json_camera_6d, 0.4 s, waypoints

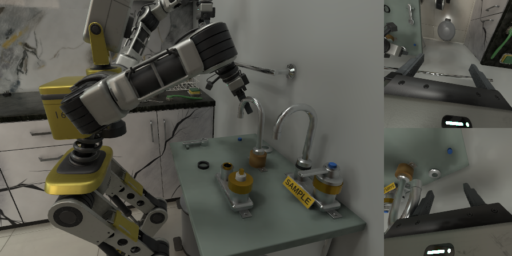R 200 -79 768, 51 80 33, 2 -40 92, 72. L 50 -391 904, 1 92 39, -15 -38 91, 110. Base. Camera 379, -1 -92 -39
{"right": {"position": [0.200, -0.079, 0.768], "rotation": [-0.861, 0.459, 0.220, 0.024, -0.396, 0.918], "gripper": 0.072}, "left": {"position": [0.050, -0.391, 0.904], "rotation": [-0.989, 0.064, -0.132, -0.147, -0.383, 0.912], "gripper": 0.110}, "base": [0.000, 0.000, 0.000]}

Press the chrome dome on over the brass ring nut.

{"right": {"position": [0.114, -0.059, 0.721], "rotation": [-0.831, 0.556, -0.008, -0.260, -0.376, 0.889], "gripper": 0.072}, "left": {"position": [0.050, -0.391, 0.903], "rotation": [-0.989, 0.064, -0.132, -0.147, -0.384, 0.912], "gripper": 0.110}, "base": [0.000, 0.000, 0.000]}
